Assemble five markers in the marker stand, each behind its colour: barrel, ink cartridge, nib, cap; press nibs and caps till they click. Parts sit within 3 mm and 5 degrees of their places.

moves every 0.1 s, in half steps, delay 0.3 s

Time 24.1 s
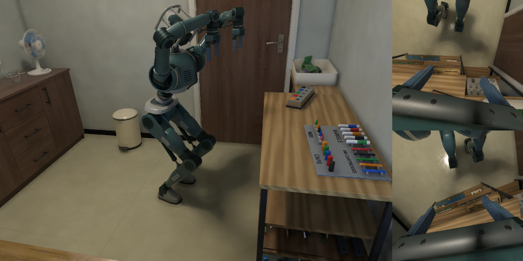C527 R518594647500600500540500592110e457557606 L559596712501600500540500592110e535560782

hold
R500496500 L500496500
R500484500e500484500 L500484500e500484500
R500468500e500466500 L500468500e500466500
R500456500e500456500 L500456500e500456500
R500448500e501456502 L500448500e499456498
R500448500e501458502 L500450500e499456498
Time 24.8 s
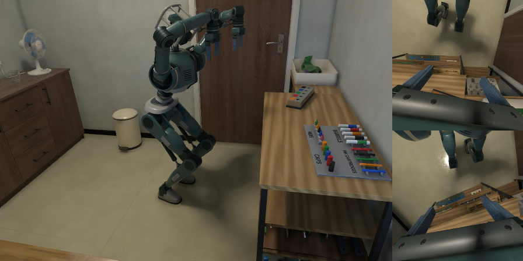C527 R518591647500600500540500592110e457556606 L559593712501600500540500592110e535558782

R500456500e500458500 L500456500e500458500
R500460500e500458500 L500458500e500458500
R500460500e500458500 L500458500e500458500
R500460500e500458500 L500460500e500458500
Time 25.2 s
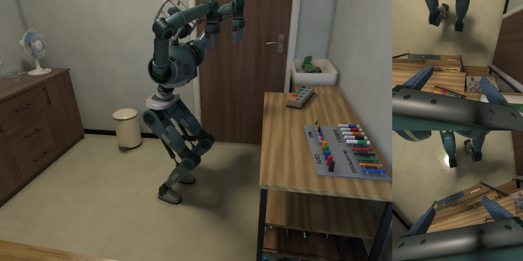C527 R518579647500600500540500592110e457544607 L559581712501600500540500592110e535547781

R500460500e500458500 L500462500e500458500
R500462500e499460498 L500462500e501460502
R500470500e498462496 L500468500e502462504
R500484500e498474496 L500484500e502474504
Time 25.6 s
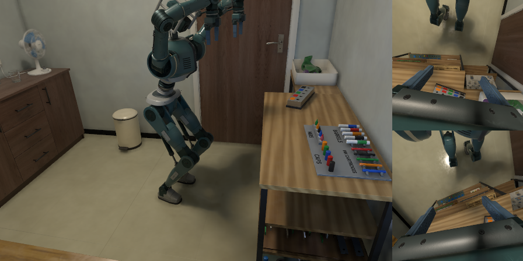C527 R518570647500600500540500592110e457535607 L559573712501600500540499592110e534537781

hold
hold
R500498500
hold
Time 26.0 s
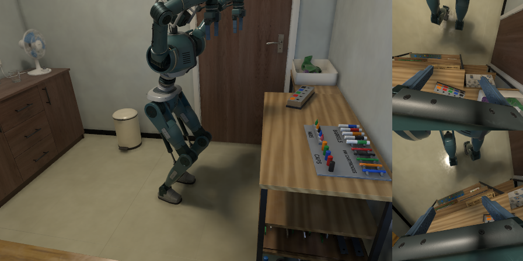C527 R518566647500600500540500592110e457529606 L559569712501600500540500592110e535532782

hold
L500498500 B501499500
B502497499
B505494499
B508491498
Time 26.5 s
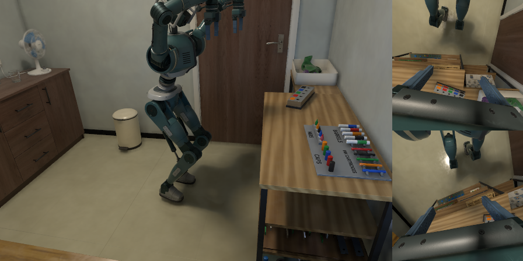C527 R518566647500600500540500592110e457529606 L559569712501600500540500592110e535532782

B511489497
B513486496
B515483496
B517480496
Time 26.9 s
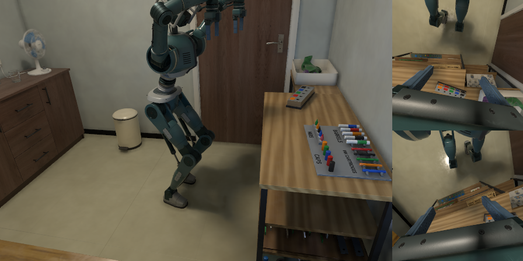C527 R518566644500600500541500591110e458529603 L559568709501600500540500592110e536532779

B519478495
B521475494
B524473494
B526471493
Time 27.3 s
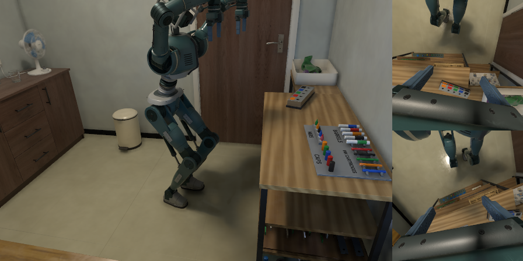C527 R521566633500600500542500591110e460529591 L563568697501600500541500591110e541532765

B527469493
B528467492
B530466492
B531465491
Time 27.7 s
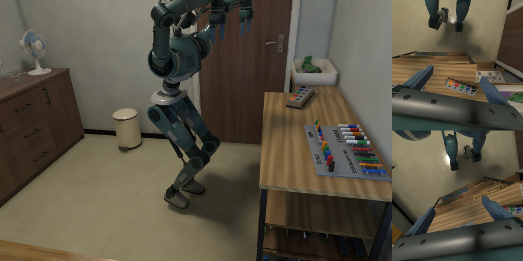C527 R524566616500600500544500590110e462529575 L568568680501600500543500590110e547532747

B532463491
B533462491
B534461491
B535461491
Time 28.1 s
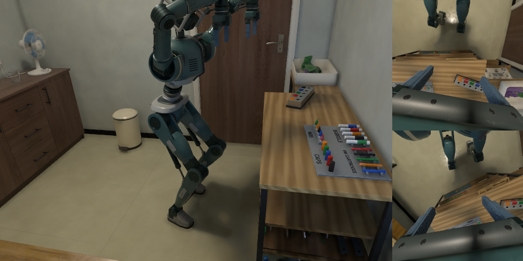C527 R527566598500600500546500589110e464529561 L572568661501600500545500589110e552532732

B535460491
B535460491
B535460490
B535460490
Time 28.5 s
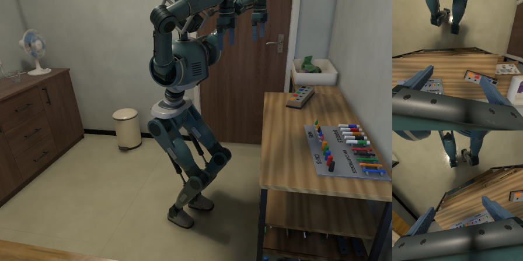C527 R531566572500600500548500588110e467529534 L578568633501600500548500588110e561532701

B535460491
B534461491
B533462491
B532463491
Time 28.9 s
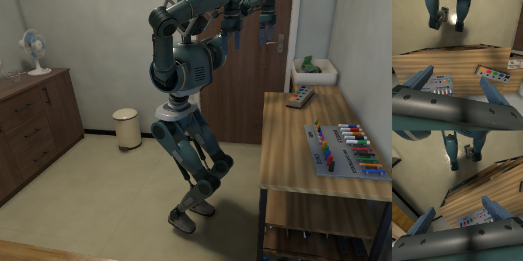C527 R533566551500600500551500586110e469529517 L582568611501600500550500587110e566532682

B531464492
B530465492
B529467492
B528469492
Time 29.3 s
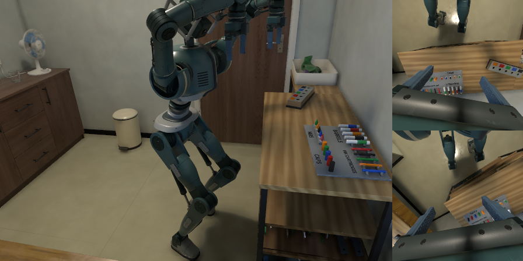C527 R536566527500600500553500585110e470529496 L586568586501600500552500585110e572532658

B526471493
B523473494
B521475495
B520478495
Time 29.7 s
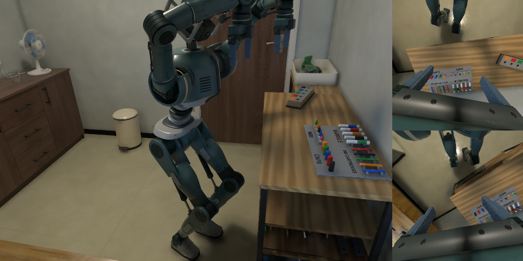C527 R537566507500600500555500584110e471529477 L588568565501600500554499584110e576532637

B518480495
B515483496
B513485496
B510488497
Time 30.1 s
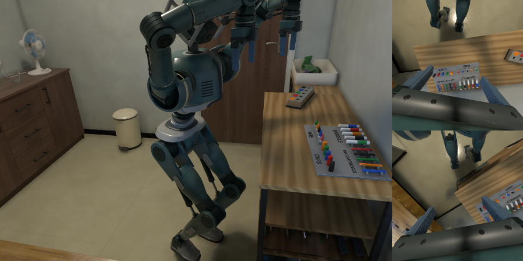C527 R538566492500600500556500583110e471529463 L590568549501600500556499583110e579532621

B508491498
B505494499
hold
hold
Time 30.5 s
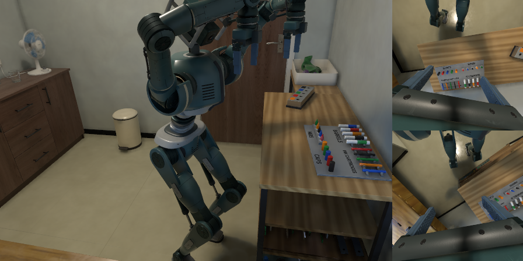C527 R538566483500600500557500582110e471529454 L591568539501600500557499582110e581532611

hold
hold
hold
E502500
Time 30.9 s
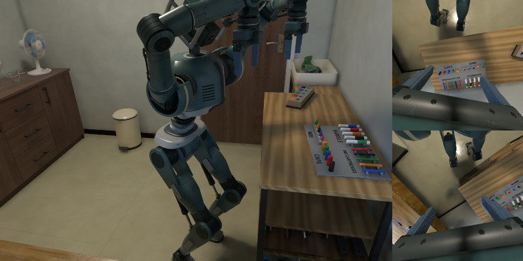C527 R538566481500600500557500582110e471529452 L591568537501600500557499582110e581532609

E517500
E546499
E581498
E611498
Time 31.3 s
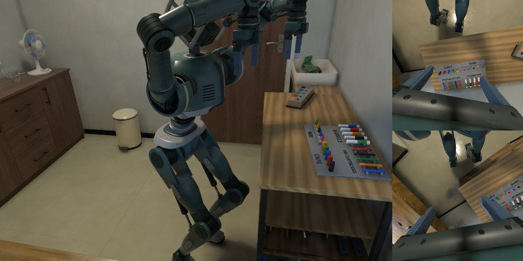C527 R538566481500600500557500582110e471529452 L591568537501600500557500582110e581532609

E630497
E633497
E621497
E594498
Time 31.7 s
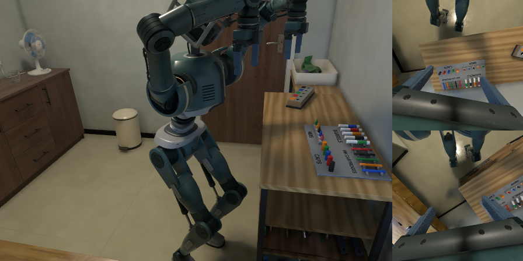C527 R538566481500600500557500582110e471529452 L591568537501600500557500582110e581532609

E557499
hold
hold
hold
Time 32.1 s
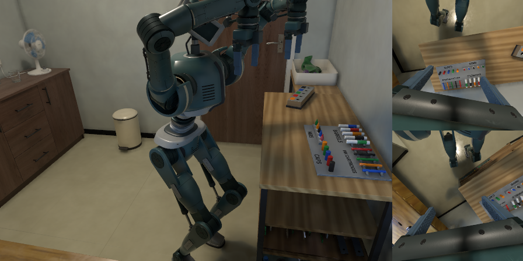C527 R538566481500600500557500582110e471529452 L591568537501600500557500582110e581532609

hold
hold
hold
L514526501500482500460
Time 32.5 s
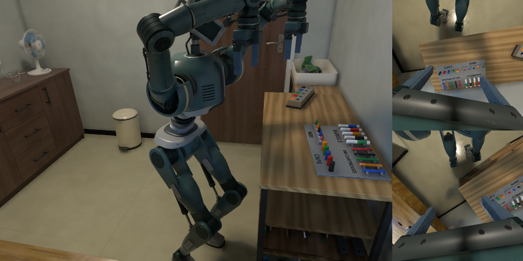C527 R538566481500600500557500582110e471529452 L591568537501600500557500582110e581532609

L529556501500462500460e521520507
L543580500500446500460e532530506
L549592500500436500460e536536503
L550596498500432500460e537540501
L552596498500430500465e537544499
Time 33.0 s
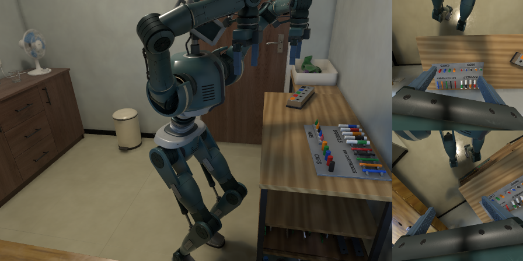C527 R538566481500600500557500582110e471529452 L595576537501600500541500591092e583534610

L551596500500430500500e538546497
L551596500500432500500e538550497
L551596500500432500500e538556495
L552596498500432498500e535554492
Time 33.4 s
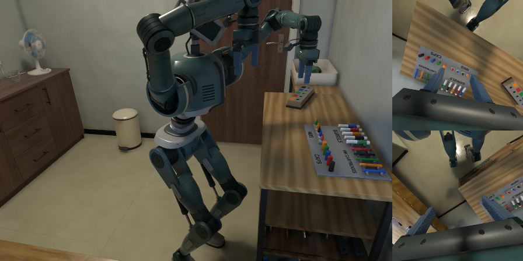C527 R538566481500600500557500582110e471529452 L606597536500600500491500600056e591542610

L552596498500432498500e531554489
L551596500500432498500e528552488
L551596500500430500500e524548485
L551596500500432500500e523552483
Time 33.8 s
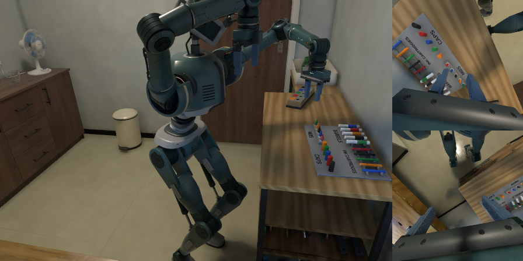C527 R538566481500600500557500582110e471529452 L618618536500600501443500582044e599554609

L549598500500434498500e521554481
L546598499500440498500
L529586499500460498500e514550483
L513568499500482498500e510544492
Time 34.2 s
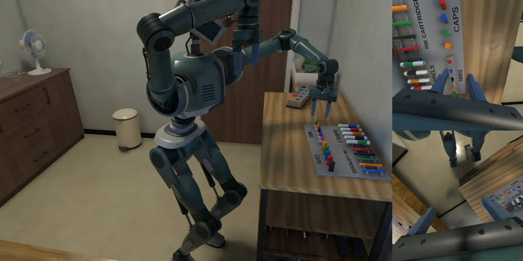C527 R538566481500600500557500582110e471529452 L630642536499600501408499538044e606568604

L504538501
hold
L500500500498500500500
hold
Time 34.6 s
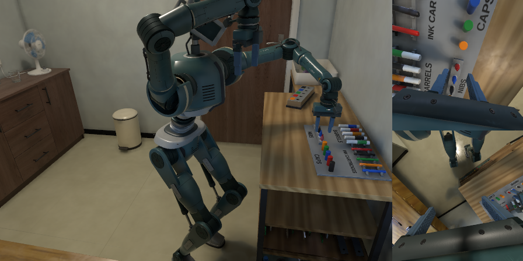C527 R538566481500600500557500582110e471530452 L634656536500600501402500520044e608576602

hold
L499514494
L498530491498500500500
L499540494
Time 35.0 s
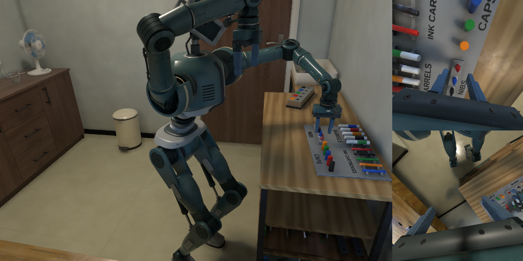C527 R538566481500600500557500582110e471529452 L634656536500600500402500520044e608577602

L500540498
L500538500
L500534500
L500522500
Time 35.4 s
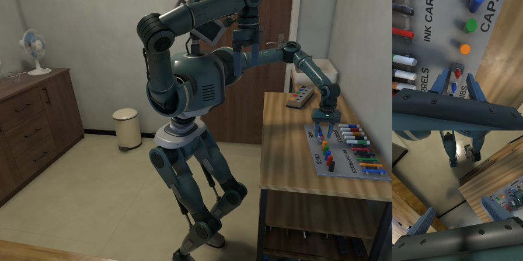C527 R538566481500600500557500582110e471529452 L634663534500600499402500520044e609579600

hold
hold
L500498500500502500460
L500500500500502500460
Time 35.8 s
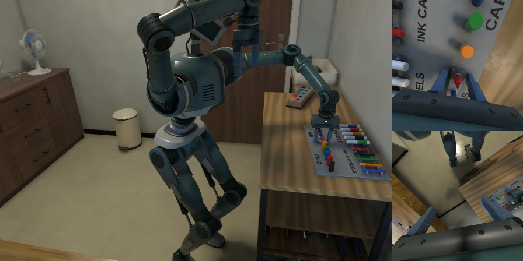C527 R538566481500600500557500582110e471529452 L634669534500600499402500520044e609583599

L500500500500500500460
hold
hold
hold
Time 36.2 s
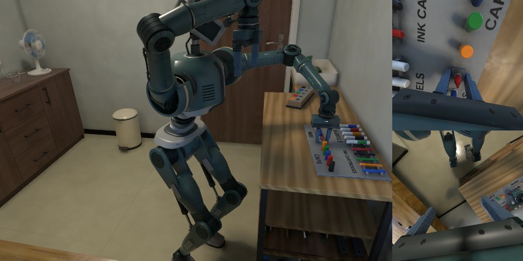C527 R538566481500600500557500582110e471529452 L634669534500600499402500521030e609583599

L497500503
L486500521
L473500543
L465500557e490500566
L467500560e489510569
L467500558e486506567
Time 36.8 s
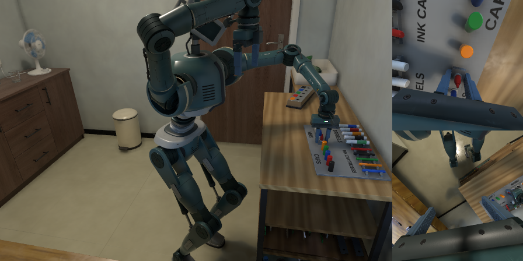C527 R538566480500600500557500582110e471529452 L634669535500600499402501521030e609582601

L467500558e483498562
L463500557e481506561
L465500559e476516566
L465500559
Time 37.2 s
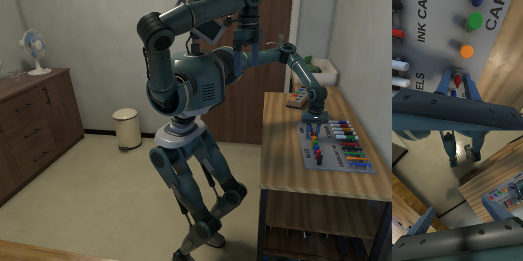C527 R538566481500600500557500582110e471529452 L627669548501600499402501521030e607583614

L465500557
L465498557
L465498557
L466498555
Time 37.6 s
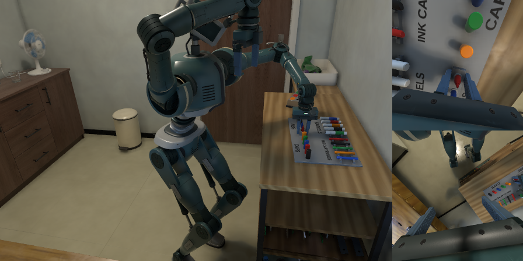C527 R538566481500600500557500582110e471530453 L619669561501600499402502521030e600586632

L468498556
L468498556
L468498556
L469498552
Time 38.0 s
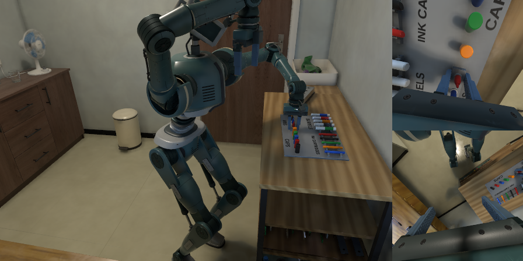C527 R538566481500600500557500582110e471530453 L612669572501600499402502521030e594588641

L470498546
L481498528
hold
hold
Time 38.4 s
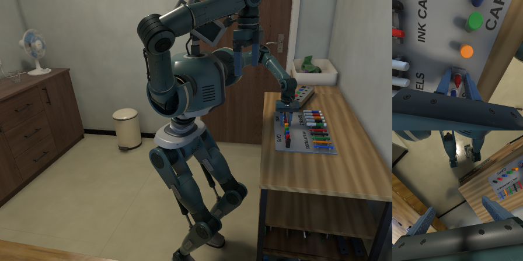C527 R538566481500600500557500582110e471530453 L606669584501600499402502521030e582592653

hold
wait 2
L500496500
hold
hold
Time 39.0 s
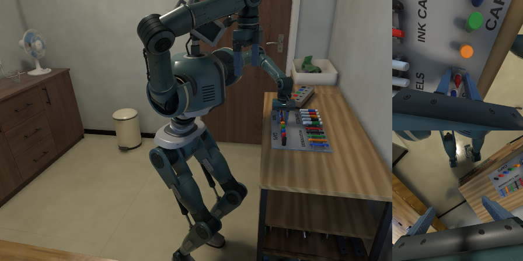C527 R538566481500600500557500582110e471530453 L604669588501600499402501521030e578593657

hold
L500496502500498500514
L500492502
L500466500
L502436499
L510414500501492496500
L517416504505482497500
L536452513511464499490
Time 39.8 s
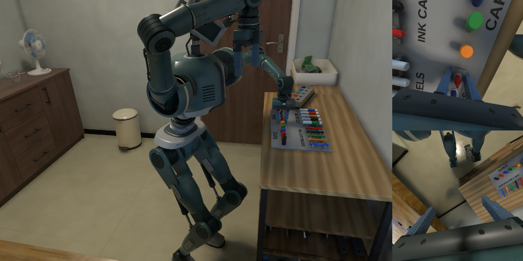C527 R538566481500600500557500582110e471530453 L603665588500600500402500520030e577593657

L555486518515446499500
L561500519516436502500
L561502521517434504500
L559502521517436504500
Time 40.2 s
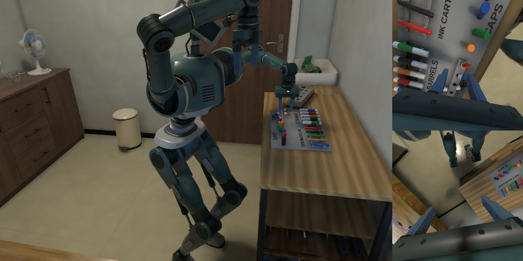C527 R538566481500600500557500582110e471530453 L609651590501600505400501501036e580592656

L559502519517436506500
L560500517515436508500e537480460
L558500516512436509500
L558500516512436511500
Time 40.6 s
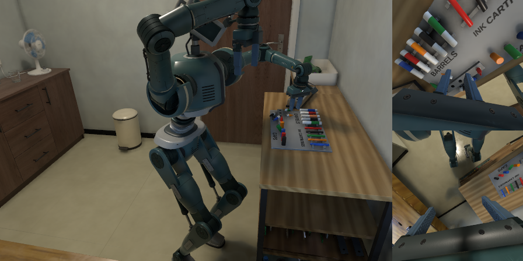C527 R538566481500600500557500582110e471530453 L621651593494599514409500459032e586589650

L556502516511436513500
L559504512509438513500
L555510511505442512500
L539530508504458509500
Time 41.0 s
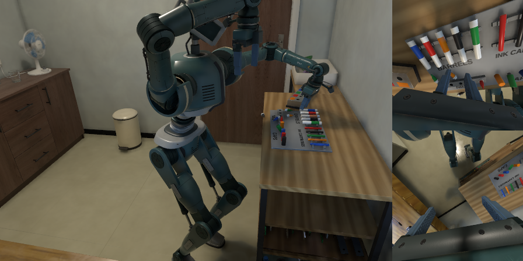C527 R538566481500600500557500582110e471529452 L634651597478596517438500421032e594586641

L521546505503476505500
L509534504
L502512500
hold
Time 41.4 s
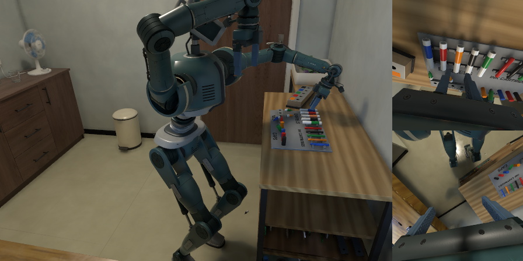C527 R538566481500600500557500582110e471529452 L644654599463592509475500403032e601587630

L500500500
hold
hold
hold
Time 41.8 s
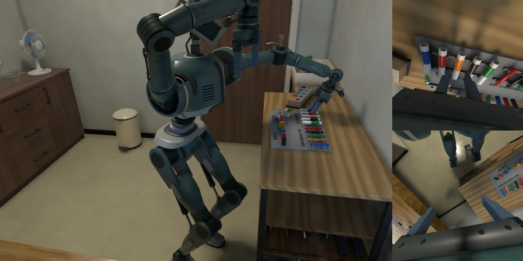C527 R538566481500600500557500582110e471529452 L645659599462592508479500402032e602589629

hold
hold
hold
hold
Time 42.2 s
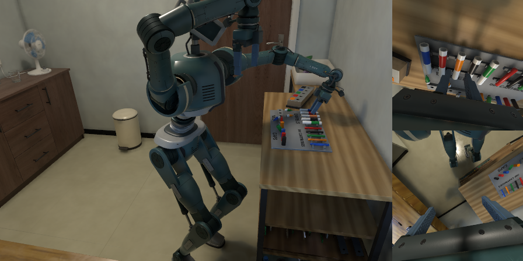C527 R538566481500600500557500582110e471529452 L646659599462592508479500402032e602589629

hold
hold
hold
hold
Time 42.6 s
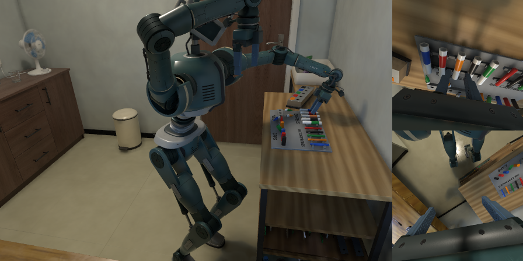C527 R538566481500600500557500582110e471529452 L646659599462592508479500402032e602589629

hold
hold
hold
hold
